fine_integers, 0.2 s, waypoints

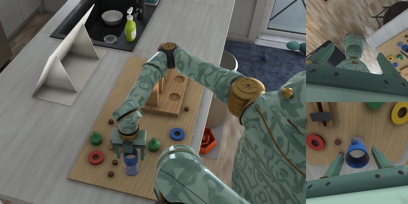R 395 -354 1009, -1 0 -100, -88 47 0, 72. L 435 49 1297, 0 0 -100, 0 -100 0, 110. Base. Camera 599 312 1983, -28 -64 -71, -92 40 0
39463,-35407,100931,16072,-26928,-26,7230,43550,4898,129727,-31415,-20,6,11000,0,0,0

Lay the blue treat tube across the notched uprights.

39494,-35421,100856,16076,-26951,-20,7230,43529,4901,129732,-31415,-19,-3,11000,14,6,4
